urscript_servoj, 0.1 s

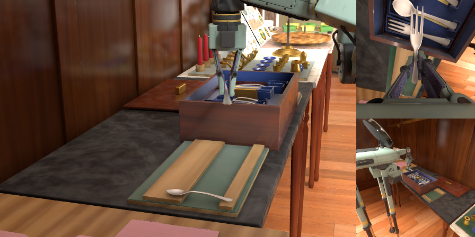R joints -100 109 66 118 62 101 49, 529 219 931, 0 1 -100, -96 -27 -1, 8. Torso joints 544. Base. Camera 265 1359 1197, 31 -91 -28, -95 -31 -2
servoj([-1.7466, 1.8943, 1.1434, 2.0649, 1.0866, 1.7697, 0.8579])
rq_move(237)
set_torso([0.544])
set_base([0.000, 0.000, 0.0000])

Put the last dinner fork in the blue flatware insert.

servoj([-1.6497, 1.8916, 1.0955, 2.1509, 1.0339, 1.7671, 0.9590])
rq_move(255)
